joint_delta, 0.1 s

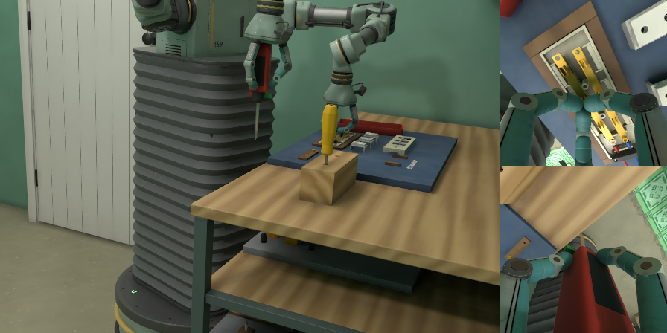R joints 112 46 -104 104 -111 112 -19, 470 -253 1017, -5 -4 -100, -78 -62 6, 37, tips 0 -23 144, 25 12 146, -27 11 146. L joints 94 37 -112 121 -122 92 76, 396 176 838, -6 9 -99, 94 33 -2, 4, tips 0 10 133, 9 -5 133, -8 -5 133. Torso joints 332. Base. Camera 1322 -1196 1180, -65 71 -27, 72 69 6

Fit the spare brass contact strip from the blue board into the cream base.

R501500500500500501499485t499524488i465482477m539482475 L501494496512478501519496t500492494i489506490m511507490
